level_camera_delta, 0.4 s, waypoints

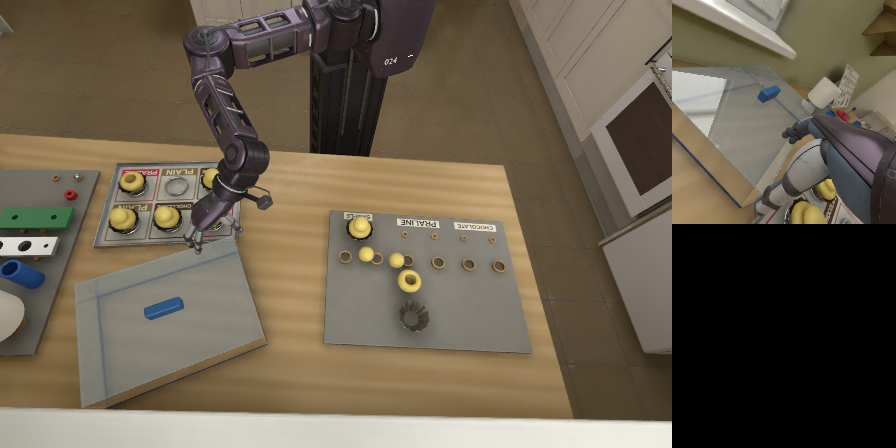R -200 651 315, 0 99 -12, -84 -7 -53, 80, tips 12 -7 104, 20 86 105, 5 86 105, -8 34 56, -18 33 50. Base. Camera 770, 6 87 48, 100 -7 0

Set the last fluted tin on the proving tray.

R648500452500481499499t500500500i500500500m500500500r500500499l500500500 B500500500
